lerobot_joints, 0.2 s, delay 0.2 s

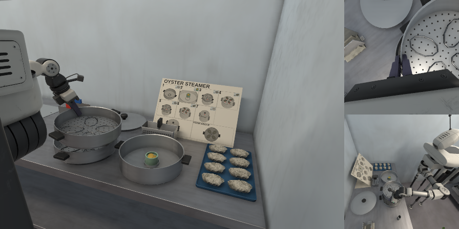R joints -94 98 89 111 81 63 7, 693 251 143, 39 -15 -91, -40 -92 -2, 7. Torso joints 623. Base. Camera 21 -374 483, 89 25 -37, 29 -95 6
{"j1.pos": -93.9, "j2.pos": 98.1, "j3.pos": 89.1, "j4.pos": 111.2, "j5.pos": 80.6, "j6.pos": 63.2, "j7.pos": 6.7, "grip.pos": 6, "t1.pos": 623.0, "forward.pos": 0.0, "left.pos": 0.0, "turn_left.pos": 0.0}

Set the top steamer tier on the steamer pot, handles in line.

{"j1.pos": -85.5, "j2.pos": 96.8, "j3.pos": 87.2, "j4.pos": 112.9, "j5.pos": 76.4, "j6.pos": 65.5, "j7.pos": 15.7, "grip.pos": 0, "t1.pos": 623.1, "forward.pos": -0.1, "left.pos": 0.0, "turn_left.pos": 0.0}
